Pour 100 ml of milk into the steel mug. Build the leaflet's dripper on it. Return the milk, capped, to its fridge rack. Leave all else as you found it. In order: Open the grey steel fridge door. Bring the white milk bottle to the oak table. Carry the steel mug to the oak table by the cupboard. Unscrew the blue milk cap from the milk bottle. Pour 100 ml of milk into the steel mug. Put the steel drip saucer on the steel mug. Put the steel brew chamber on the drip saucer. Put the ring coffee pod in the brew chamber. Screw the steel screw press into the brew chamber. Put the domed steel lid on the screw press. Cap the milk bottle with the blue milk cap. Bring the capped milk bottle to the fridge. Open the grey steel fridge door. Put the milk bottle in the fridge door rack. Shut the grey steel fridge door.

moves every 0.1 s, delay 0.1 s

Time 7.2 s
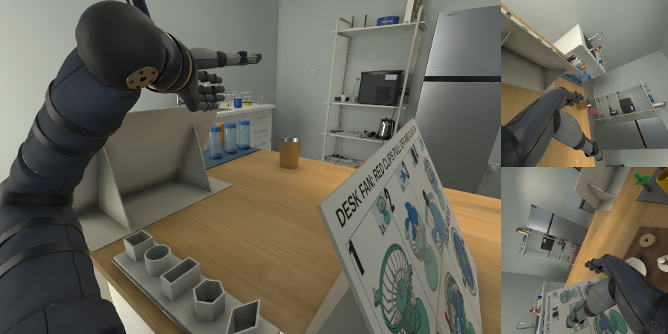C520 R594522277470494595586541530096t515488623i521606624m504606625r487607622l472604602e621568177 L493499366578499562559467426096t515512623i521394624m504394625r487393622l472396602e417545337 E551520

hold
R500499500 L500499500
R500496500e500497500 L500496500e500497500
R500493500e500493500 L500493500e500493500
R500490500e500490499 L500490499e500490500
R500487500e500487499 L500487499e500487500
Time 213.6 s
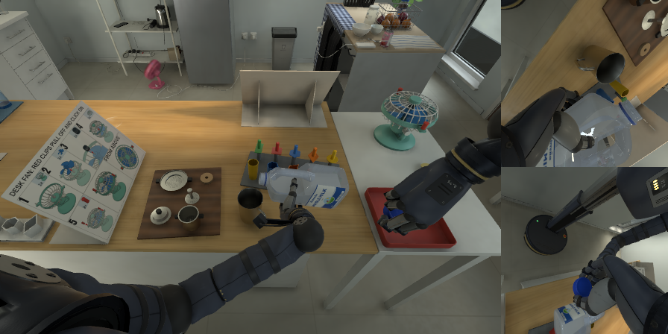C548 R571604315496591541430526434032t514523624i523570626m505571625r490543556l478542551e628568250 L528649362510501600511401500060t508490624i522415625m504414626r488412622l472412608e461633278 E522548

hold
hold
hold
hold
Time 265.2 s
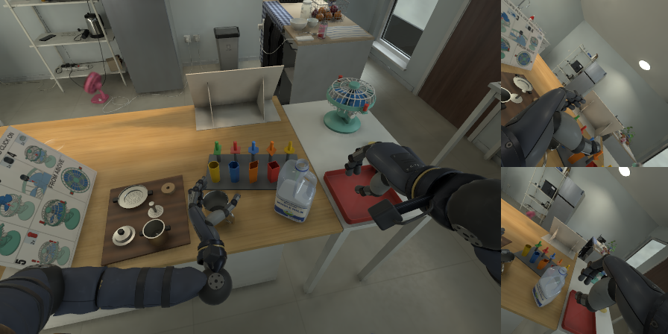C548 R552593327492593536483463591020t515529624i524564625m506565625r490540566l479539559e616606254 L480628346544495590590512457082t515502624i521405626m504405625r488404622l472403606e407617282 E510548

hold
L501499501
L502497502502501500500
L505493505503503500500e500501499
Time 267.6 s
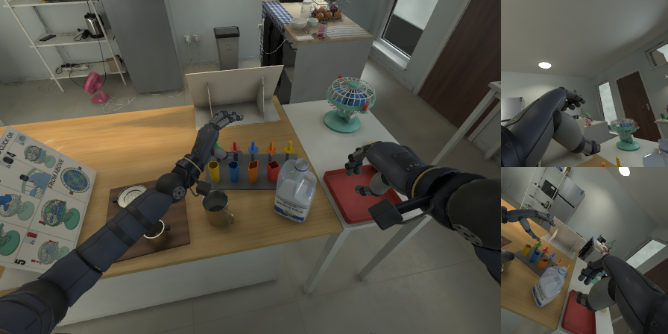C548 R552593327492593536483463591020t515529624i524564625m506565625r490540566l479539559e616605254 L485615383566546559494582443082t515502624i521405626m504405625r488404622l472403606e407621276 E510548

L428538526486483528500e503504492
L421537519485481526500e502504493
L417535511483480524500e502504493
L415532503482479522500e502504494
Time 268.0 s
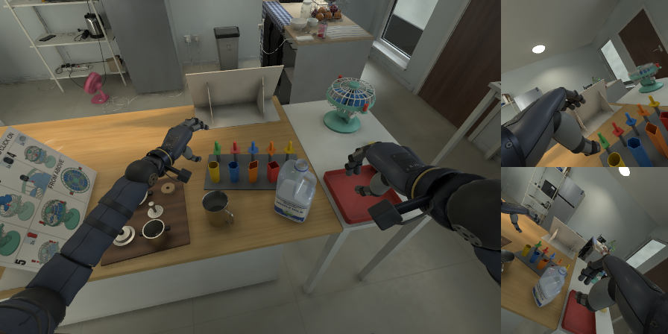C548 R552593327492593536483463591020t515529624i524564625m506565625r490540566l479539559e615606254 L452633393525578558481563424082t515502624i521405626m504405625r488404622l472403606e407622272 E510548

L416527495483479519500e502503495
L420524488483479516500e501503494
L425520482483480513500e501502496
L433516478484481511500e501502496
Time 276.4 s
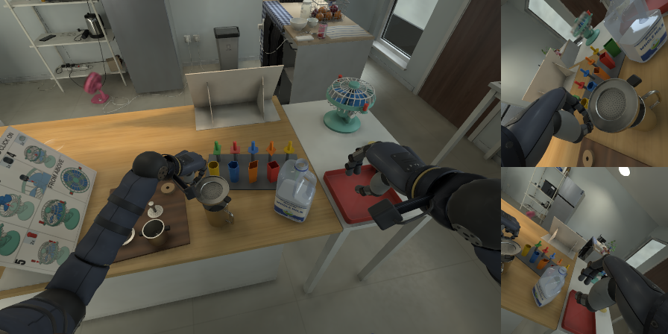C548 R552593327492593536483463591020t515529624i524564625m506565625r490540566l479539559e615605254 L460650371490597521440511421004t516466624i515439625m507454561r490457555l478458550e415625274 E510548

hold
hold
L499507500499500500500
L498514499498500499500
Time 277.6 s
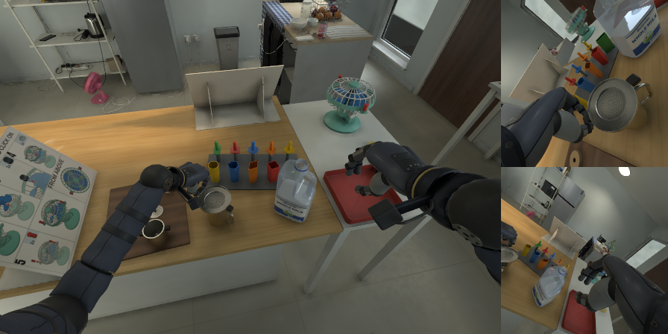C548 R552593327492593536483463591020t515529624i524564625m506565625r490540566l479539559e615605254 L459660370492598518440509420004t516466624i515439625m507454562r490456555l477458551e416626272 E510548

hold
Lt501490497i502510497
Lt501500500i500501500
Lt500501500i500499500
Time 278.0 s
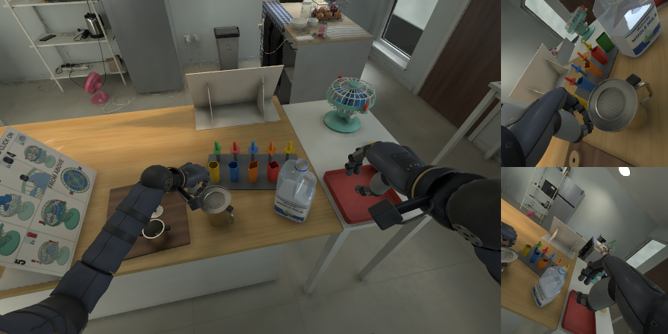C548 R552593327492593536483463591020t515529624i524564625m506565625r490540566l479539559e616605254 L459660370492598518440509420005t516467624i516439625m507454562r490456555l477458551e416626272 E510548

Lt500502500i500497500
Lt500503500i500497500
Lt500507500i500493500m500500502r500501502l500500501
Lt499506500i499495500m500502506r500502506l501503503
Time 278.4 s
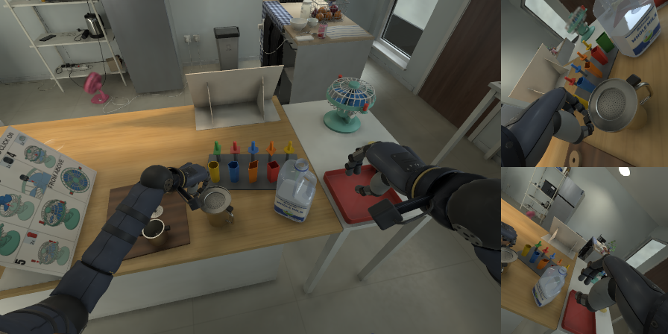C548 R552593327492593536483463591020t515529624i524564625m506565625r490540566l479539559e616605254 L459660370492598518440509420010t516470624i515435626m507454562r490457555l477458551e416626272 E510548

Lm499501506r500502504l502503504
Lm499500506r500502506l501501503
Lr500501505l501500503
Lm500500502r500501505
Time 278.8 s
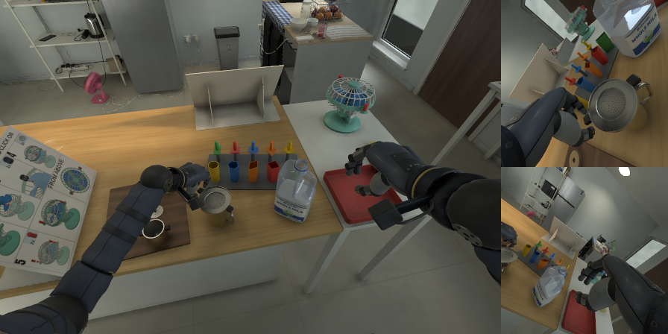C548 R552593327492593536483463591020t515529624i524564625m506565625r490540566l479539559e616605254 L459660370492598518440509420017t515475624i515430626m506456570r490460562l478460555e416626272 E510548

Lm500500502r500500502l500500502
L500497500m500500502r500500502l500500502
L500492500m500500502r500500501
L500482500m500500502l500500502
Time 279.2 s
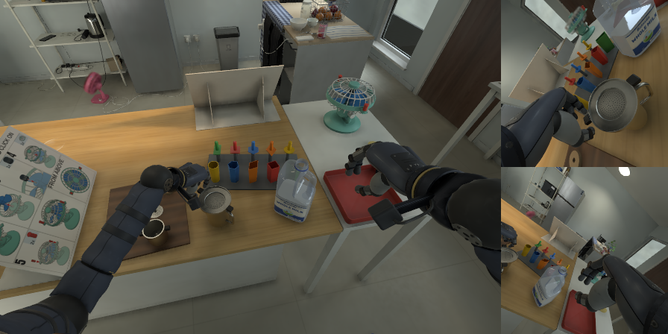C548 R552593327492593536483463591020t515529624i524564625m506565625r490540566l479539559e616605254 L459660370492598518440509420017t515475624i515430626m506456572r490460566l478461558e415626272 E510548

L500470500
L500471500
L500485500m500500501
hold
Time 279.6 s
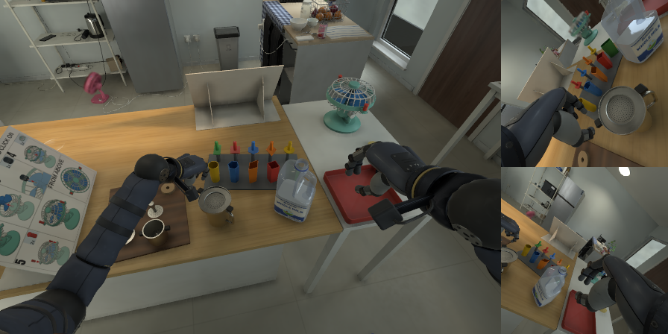C548 R552593327492593536483463591020t515529624i524564625m506565625r490540566l479539559e616605254 L459649370492598518440510420017t515475624i515430626m506456573r490460566l478461559e414624275 E510548

Ll501500500
hold
R496504500500502504500t500495500i500505500m500505500 L496502496501498501500t499508500i500492500e502503493
R488512501499505511500 L488506490502495502500t499517500i500484500
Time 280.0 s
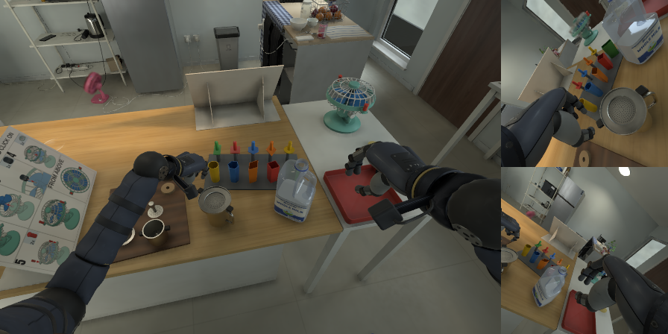C548 R551593327491593536483463592021t515529624i524565625m506565625r490540566l479539559e615606254 L459649370491598518441509420017t515476624i515430626m506456574r490460566l479461559e414625274 E510548

R482517502499507516500 L483509484503493502500t500523500i500477500
R480519502499508517500m500501500 L480509483503492502500t500520500i500481500
R480519501499508517500 L480509483503492503500
R481520502499508518500 L481509484503492503500
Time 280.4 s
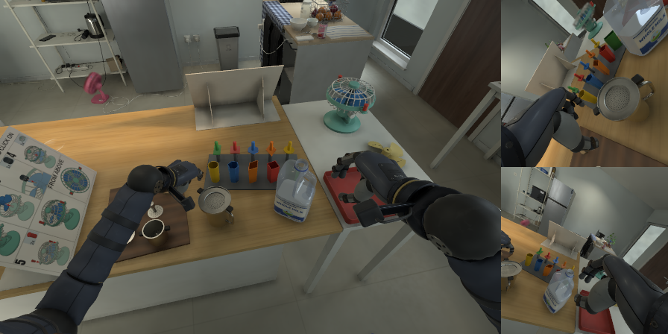C548 R543601328474590536501463593030t515525624i524569625m506570626r490540566l479539559e606617248 L451653364486597521449511415055t515500625i515405626m506456574r490460566l479461559e412627263 E510548

R482520502499508518500 L482509485503492503500
R482519502500508517500 L482510484503492503500
R481519502500508517500 L481510484503492503500
R480520502499508517500 L480510484502492503500
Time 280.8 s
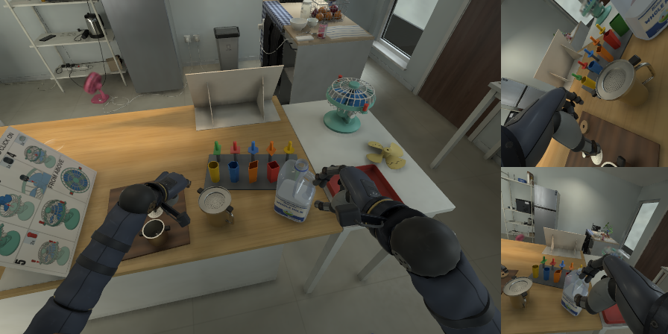C548 R535609329456581539521468592030t515524624i524569625m506570626r490540566l479539559e594627238 L443657357480595523459513410058t514503625i515403626m506456574r490460566l479461559e411629251 E510548

R480520501499509517500 L481509484503492502500
R480520502499509517500 L482509485503492502500
R481520502499508517500 L484508486502495502500
R481520501499508517500 L485508487
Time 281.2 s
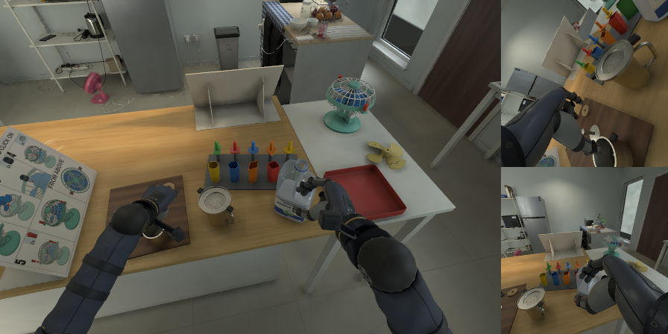C548 R526617330442568544540477589030t515524624i524569625m506570626r490540566l479539559e579633227 L435661351474594524469516406058t514503625i515403626m506456574r490460566l479461559e412629241 E510548

R480521501499508517500e471506477 L485508488500499501500
R480521502499508517500e481503483 L485507489
R480520502500508517500e486501487 L486507489
R480520502500508518500e485501488 L486507489
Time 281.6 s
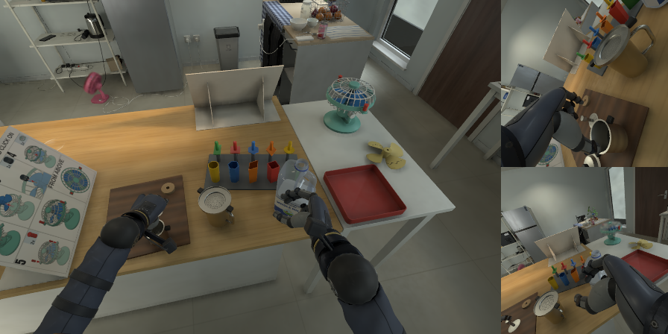C548 R517625331432553550554491583030t515524624i524569625m506570626r490540566l479539559e569635219 L429664346473593524470516406058t514503625i515403626m506456574r490460566l479461559e409627235 E510548

R484516501499506514500e488500491 L489506491
R492507500e494500496
R499502500500501501500e499500499
hold
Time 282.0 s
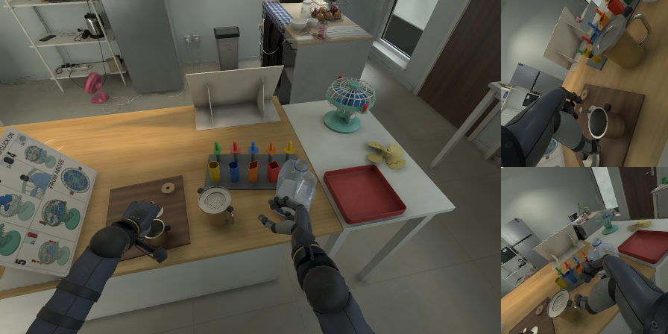C548 R511630332428542555561500579030t515524624i524569625m506570626r490540566l479539559e566635217 L425666343473593524470516406058t514503625i515403626m506456574r490460566l479461559e407625232 E510548

R501500500
hold
L500505499500501500500
L500514499500502499500
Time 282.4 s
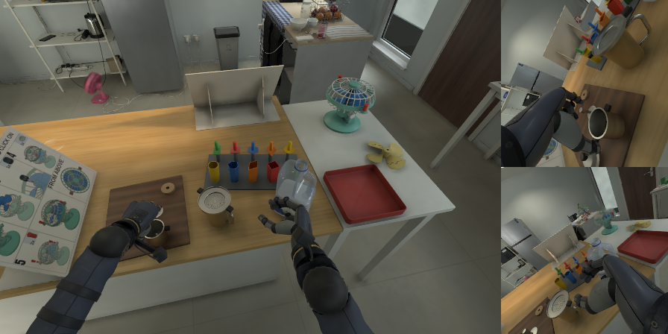C548 R511630331428542555561500579030t515524624i524569625m506570626r490540566l479539559e566635217 L425666343473593524470516406058t514503625i515403626m506456574r490460566l479461559e407625232 E510548

L500519500500502499500
L500518500500502500500
L501515500500502500500
L501512500
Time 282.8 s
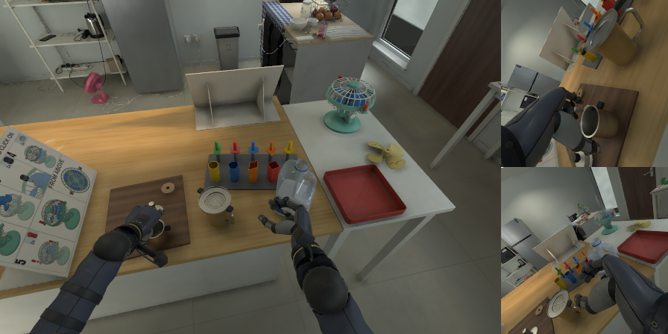C548 R511630331428542555561500579030t515524624i524569625m506570626r490540566l479539559e566635217 L425673343474593525467516407058t514503625i515403626m506456574r490460566l479461559e407625232 E510548

L500507500
hold
L500501499
hold
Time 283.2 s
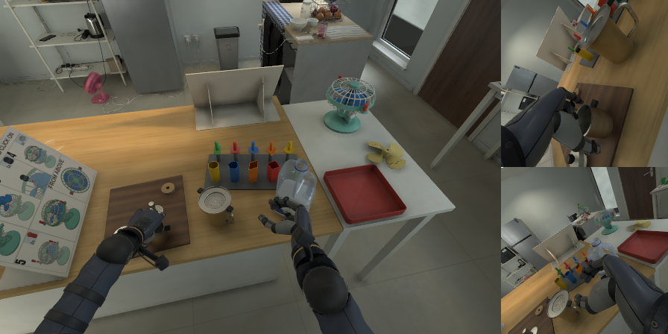C548 R511630331428542555561500579030t515524624i524569625m506570626r490540566l479539559e566635217 L425676343475593525467516407058t514503625i515403626m506456574r490460566l479461559e407625232 E510548

L500500500
Lt500492500i500507500
Lt500489500i500510500
Lt500490500i500509500
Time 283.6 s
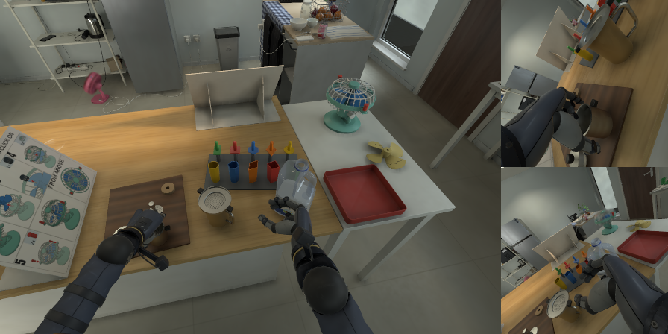C548 R511630331428542555561500579030t515524624i524569625m506570626r490540566l479539559e566635217 L425676343475593525467516407051t515499625i515408626m506456574r490460566l479461559e407625232 E510548

Lt500490500i500509500
Lt500496500i500504500
Lt501497500i501503500r500500499
Lt501490499i501510499m500500497r500500497l500500498
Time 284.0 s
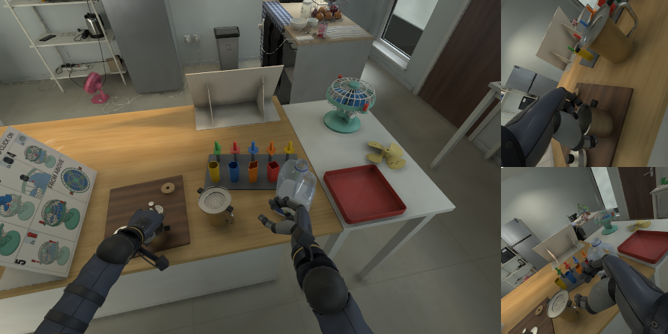C548 R511630331428542555561500579030t515524624i524569625m506570626r490540566l479539559e566635217 L425676343475593525467516407039t515490625i515416626m506456574r490460566l479461559e407625232 E510548

Lt501482498i501518498
Lt501482498m500500497r500500497l501500497
Lt501478497i502521497m500500497r500500497
Lm500500497r500500497l501499498
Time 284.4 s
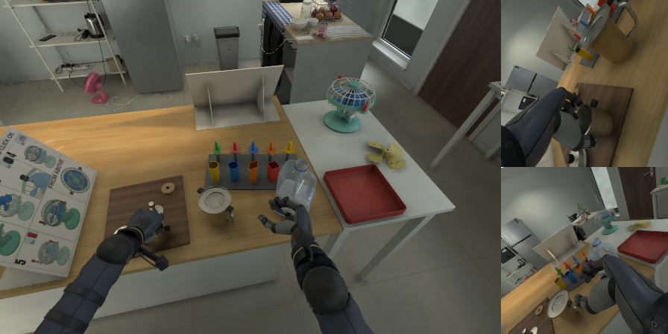C548 R511630331428542555561500579030t515524624i524569625m506570626r490540566l479539559e566635217 L425676343475593525467516407036t515488624i515417626m506456571r490460563l479460556e407625232 E510548

Lm500500497r500500497l500500498
Lm500500497r500500497l500500498
L500490500
L500473500m500500497r500499498l500499498
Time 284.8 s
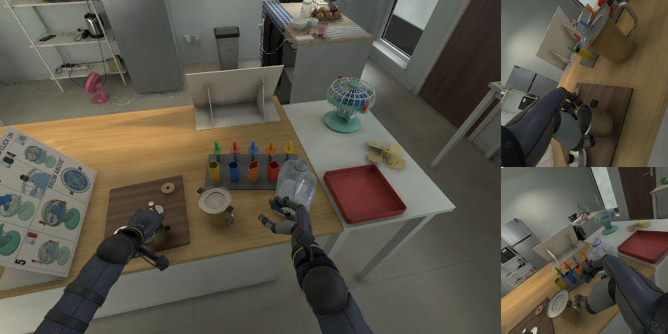C548 R511630331428542555561500579030t515524624i524569625m506570626r490540566l479539559e566635217 L425676343475593525467516407036t515488625i515418626m506456567r490460559l479460554e407625232 E510548

L500460500
L500457500m500500497r500499498l500499498
L500457500
L500457500
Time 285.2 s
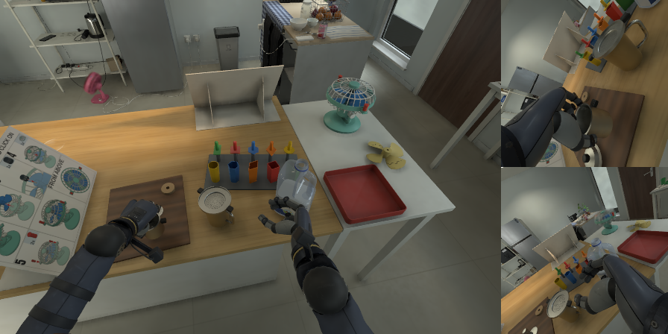C548 R511630331428542555561500579030t515524624i524569625m506570626r490540566l479539559e566635217 L425659343475593525467516407036t514488625i515418626m506456563r490459557l478459552e402622234 E510548

L503458501t502479497m500499500r499498499l500499499
L508460503500501500500
L514468506500505500500
L521480508500512500500
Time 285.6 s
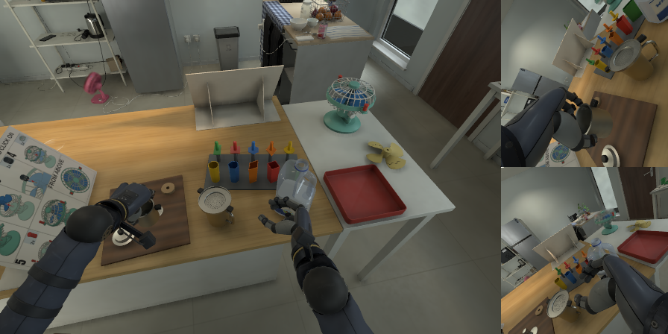C548 R511630331428542555561500579030t515524624i524569625m506570626r490540566l479539559e566635217 L427642343475593526465516408037t515488625i515418626m506455563r490458556l478458551e397620240 E510548

L526490510499517500500
L529496512499518500500
L531499513500518500500
L533500513501518500500e499498525
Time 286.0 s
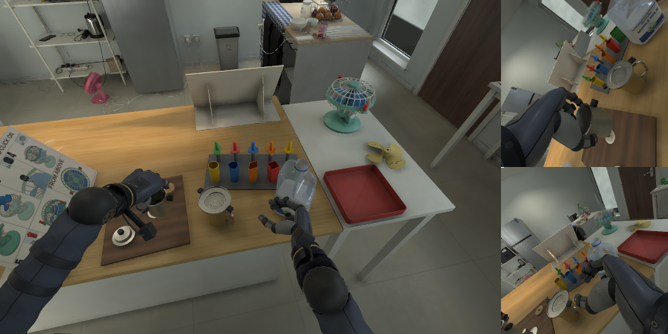C548 R511630331428542555561500579030t515524624i524569625m506570626r490540566l479539559e566635217 L439638348481593530444515418037t515488625i515418626m506455563r490457556l478458551e393617251 E510548

L534500513500518499500e501498526
L534500512500519499500e502497528
L532499513500519499500e503496529
L532500513500518499500
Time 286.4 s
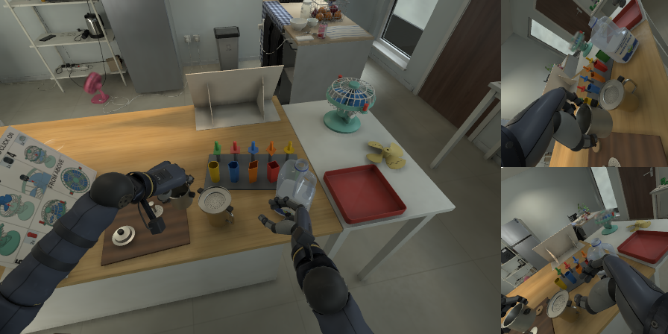C548 R511630331428542555561500579030t515524624i524569625m506570626r490540566l479539559e566635217 L453638354490593534424515437037t515488625i515418626m506455563r490457556l478458551e394616263 E510548

L533499514500518499500
L533500513500518500500
L528505511500515500500
L519514507500510499500
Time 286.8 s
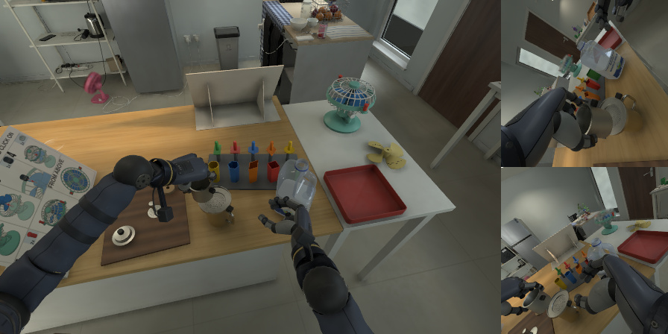C548 R511630331428542555561500579030t515524624i524569625m506570626r490540566l479539559e566635217 L468638360499593535410515458037t515488625i515418626m506455563r490457556l478458551e399615275 E510548

L510515503500506499500
L503508501
hold
hold
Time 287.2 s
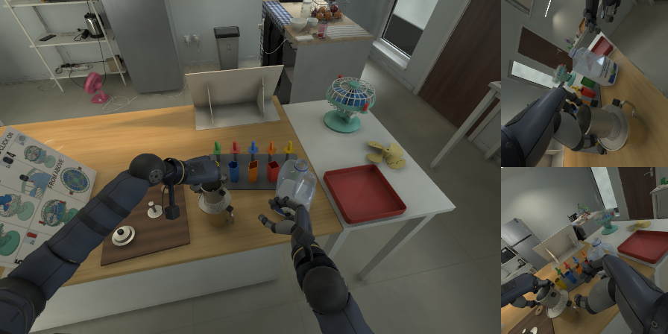C548 R511630331428542555561500579030t515524624i524569625m506570626r490540566l479539559e566635217 L472643361502594535407515465037t515488625i515418626m506455563r490457556l478458551e400616277 E510548

hold
L500506501
L501512502500500501500
L501512501
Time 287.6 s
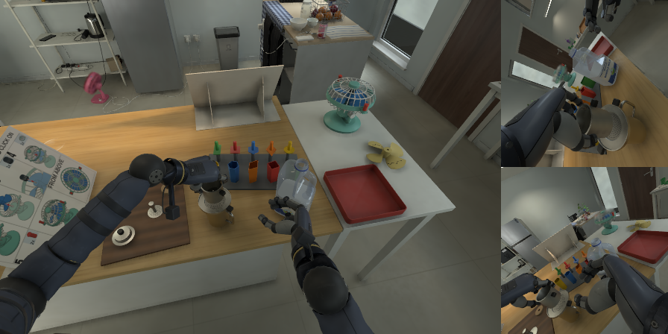C548 R511630331428542555561500579030t515524624i524569625m506570626r490540566l479539559e566635217 L471645362502594535407515465037t515488625i515418626m506455563r490457556l478458551e401616276 E510548

L500509500
L500508499
L500507499
L500507500
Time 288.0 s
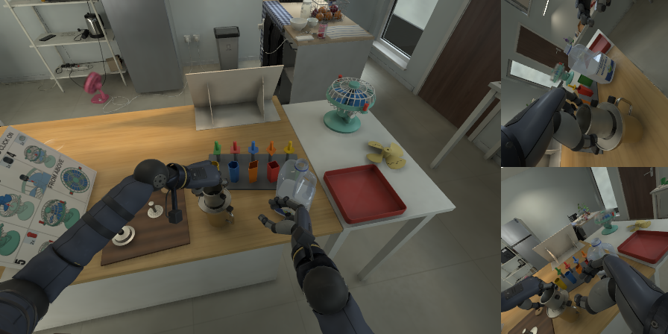C548 R511630331428542555561500579030t515524624i524569625m506570626r490540566l479539559e566635217 L472649362502594535407515465037t515488625i515418626m506455563r490457556l478458551e401617276 E510548

L500507500
L500505500
hold
hold
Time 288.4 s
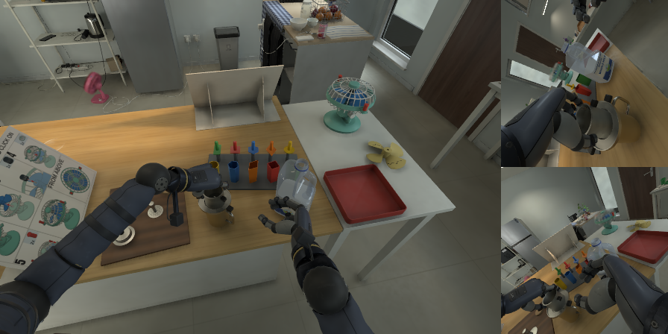C548 R511630331428542555561500579030t515524624i524569625m506570626r490540566l479539559e566635217 L472651362502594535407515465037t515488625i515418626m506455563r490457556l478458551e402617275 E510548

Li501519497
Lt501490499i500509499
Lt500501500i500499500
Lt500502500i501499500
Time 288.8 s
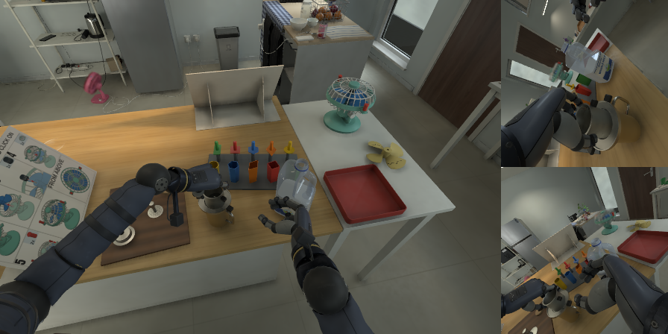C548 R511630331428542555561500579030t515524624i524569625m506570626r490540566l479539559e566635217 L472651362502594535407515465038t515489624i515417625m506455563r490457556l478458551e402617275 E510548

Lt500503500i501498500
Lt500503500i500497500
Lt500508500i500492500m500501503r500501502l500501502
Lt500508500m500500506r500501504l500501503
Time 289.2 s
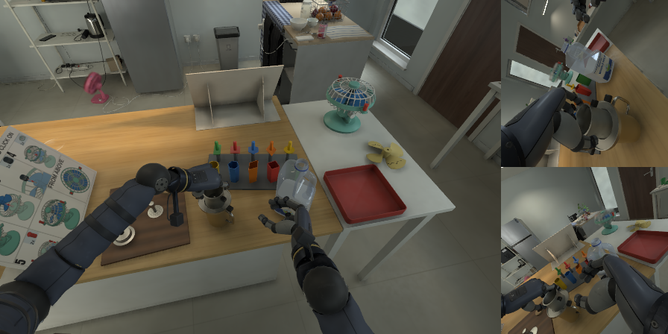C548 R511630331428542555561500579030t515524624i524569625m506570626r490540566l479539559e566635217 L472651362502594535407515465043t515492625i516413625m506455563r490457556l478458551e402617275 E510548

Li500495500m500500506r501503505l501502506
Lm500500506r500501506l501501503
Lm500501505
Lm500501504r500499503l500500502
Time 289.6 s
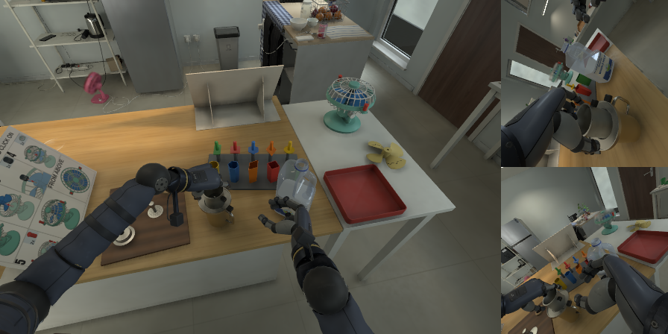C548 R511630331428542555561500579030t515524624i524569625m506570626r490540566l479539559e566635217 L472651362502594535407515465053t515499625i515407625m506456571r490460563l478460556e402617275 E510548

Lr500500502
L501496500r500500502
L501490500l500500502
L500480500
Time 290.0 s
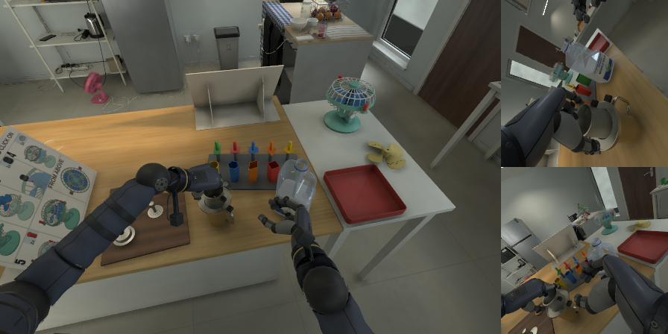C548 R511630331428542555561500579030t515524624i524569625m506570626r490540566l479539559e566635217 L472650362502594535407515465053t515500625i515407625m506456574r490460565l478460558e402617276 E510548

L499470499
L500473499l501501501
L500487500
hold
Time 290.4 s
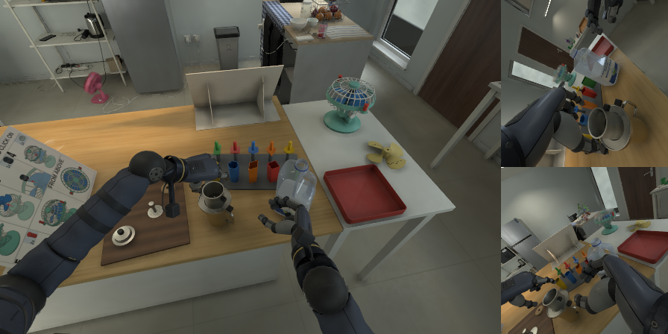C548 R511630331428542555561500579030t515524624i524569625m506570626r490540566l479539559e566635217 L472640362502594535407515465053t515500625i515407625m506456574r490460566l478461560e400615278 E510548

hold
hold
L497499502500499500500i500501500
L482497511500493502500t500496500i500505500
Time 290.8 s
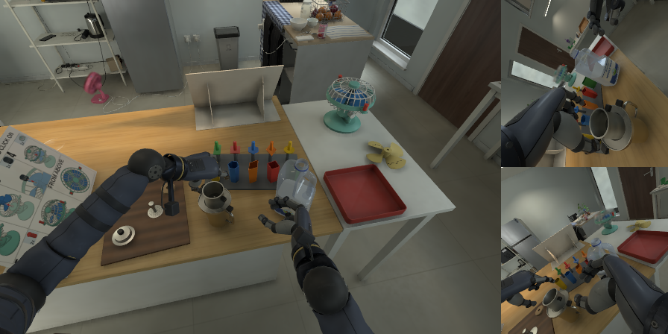C548 R511630331428542555561500579030t515524624i524569625m506570626r490540566l479539559e566635217 L472640362502594535407515465053t515500625i515407625m506456574r490460566l479461560e400615278 E510548

L466496521499487503500e497497501
L459500525499483504500t500496500
L459508525498483504500t500495500i500505500l500500499
L462518524498483504500t500499500i499500500l501500500
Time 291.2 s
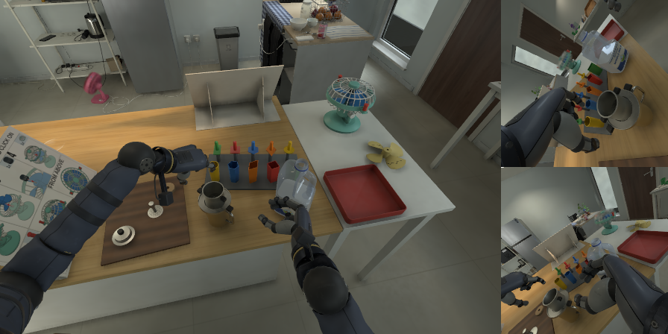C548 R511630331428542555561500579030t515524624i524569625m506570626r490540566l479539559e566635217 L457640370491594533415510448046t515495625i516412625m506456574r490460566l479461560e399613279 E510548

L465528522498483504500l501500500
L468534521498483504500i500498500l500500501
L469536520498484504500
L470535519499485503500
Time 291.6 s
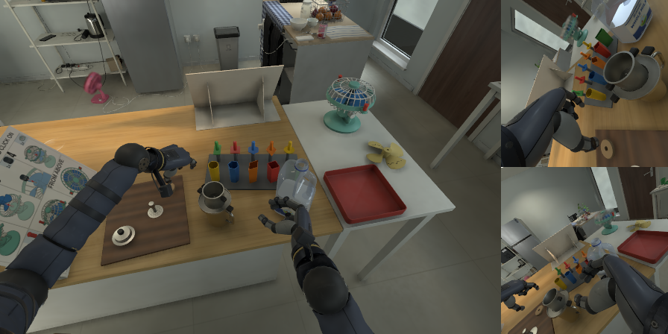C548 R511630331428542555561500579030t515524624i524569625m506570626r490540566l479539559e566635217 L441652380479594525431504428045t515495625i515412625m506456574r490460566l479461560e402615280 E510548

L471535518499487503500
L474532516499492502500
L477530514
L478529513
